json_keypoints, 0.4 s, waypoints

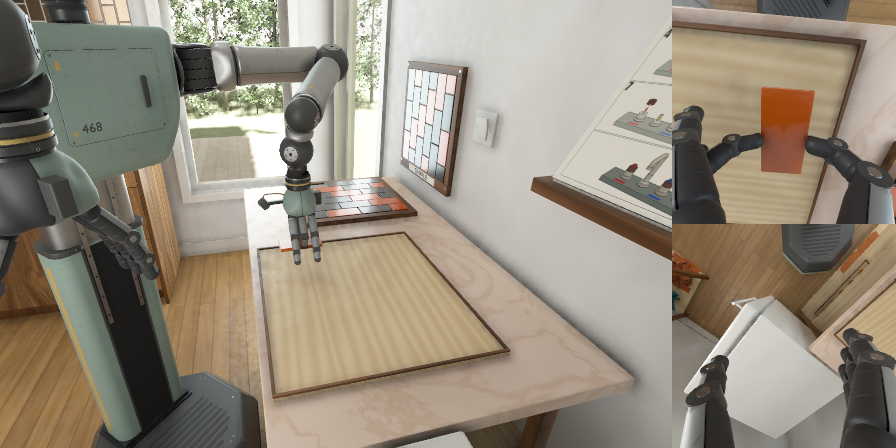R 469 -292 289, 0 0 -100, 0 100 0, 126, tips 0 -75 145, 23 74 147, 0 74 147, -23 74 147. L 360 249 64, 1 0 -100, -70 71 0, 42, tips 0 31 129, 23 -91 138, 0 -29 131, -23 -93 136. Base. Camera 860 -426 520, -46 77 -44, 86 51 0
{"right": {"points": [469.6, -292.2, 409.1, 469.2, -365.0, 288.9, 469.4, -218.9, 289.2], "thumb": [0.0, -75.3, 145.1], "index": [23.0, 73.6, 146.7], "middle": [0.0, 73.6, 146.7], "ring": [-23.0, 73.6, 146.7]}, "left": {"points": [359.3, 248.7, 184.4, 338.1, 270.8, 64.3, 381.9, 226.4, 64.6], "thumb": [0.0, 31.0, 129.3], "index": [23.0, -91.0, 138.0], "middle": [0.0, -29.0, 131.0], "ring": [-23.0, -93.3, 136.2]}, "base": [0.0, 0.0, 0.000]}

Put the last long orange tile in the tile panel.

{"right": {"points": [469.1, -289.8, 410.2, 468.8, -362.8, 290.2, 468.9, -216.7, 290.3]}, "left": {"points": [346.8, 349.3, 187.9, 331.1, 366.1, 67.7, 364.9, 332.3, 68.1], "thumb": [0.0, 22.0, 126.3], "index": [23.0, -85.4, 140.8], "middle": [0.0, -15.0, 126.0], "ring": [-23.0, -83.9, 142.3]}, "base": [-0.1, 0.2, 0.000]}
